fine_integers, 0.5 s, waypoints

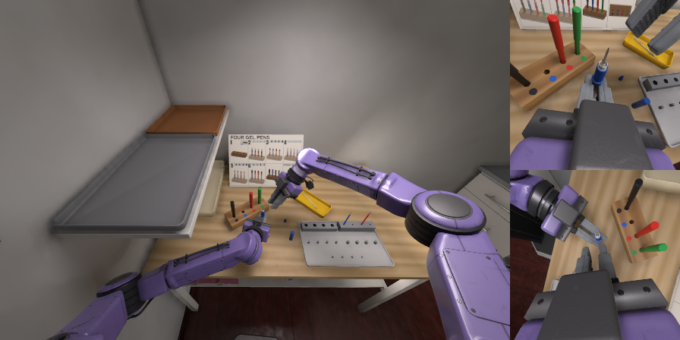R 556 -37 963, -26 51 -82, 89 45 0, 16. L 545 3 872, 84 -21 -50, -24 -97 0, 11. Base. Camera 135 6 1493, 76 5 -65, 7 -100 0
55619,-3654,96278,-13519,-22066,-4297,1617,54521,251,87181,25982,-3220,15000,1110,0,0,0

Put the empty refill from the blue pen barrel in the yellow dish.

54418,-171,95450,-16591,-18288,-6866,1617,54482,259,87219,25982,-3214,15010,28,0,1,-4
